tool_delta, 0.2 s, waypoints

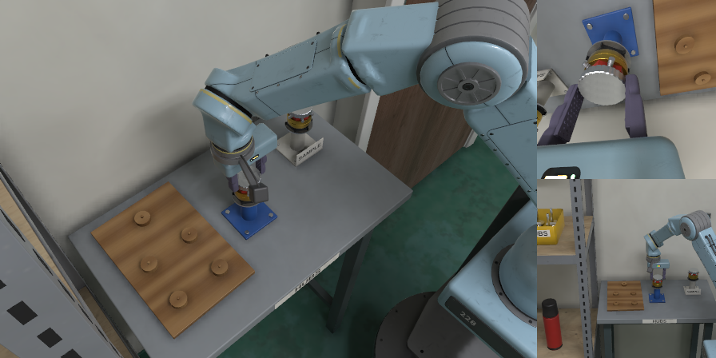R -55 674 490, 0 100 0, -77 0 -64, 49. Camera 805, 0 80 59, 100 0 0

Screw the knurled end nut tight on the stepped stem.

R481491500499500602491
